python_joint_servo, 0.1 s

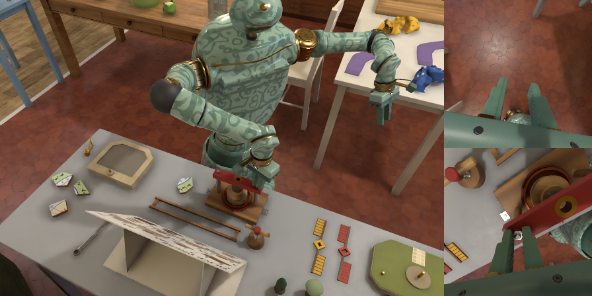R joints 136 31 -131 109 132 -73 152, 493 -167 149, 1 0 -100, -94 -34 -1, 13. L joints 85 78 -59 125 114 -112 94, 474 373 202, 34 8 -94, 21 -98 0, 30. Torso joints 228. Base. Camera 1016 -544 1008, -61 29 -73, 44 90 -1
right.servo_j([2.376, 0.544, -2.281, 1.898, 2.310, -1.276, 2.658])
right.gripper.move(0.013)
left.servo_j([1.480, 1.363, -1.033, 2.190, 1.987, -1.959, 1.636])
left.gripper.move(0.030)
torso.move(0.228)
base.move(0.000, 0.000, 0.000)

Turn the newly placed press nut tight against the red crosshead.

right.servo_j([2.376, 0.542, -2.281, 1.894, 2.313, -1.276, 2.664])
right.gripper.move(0.023)
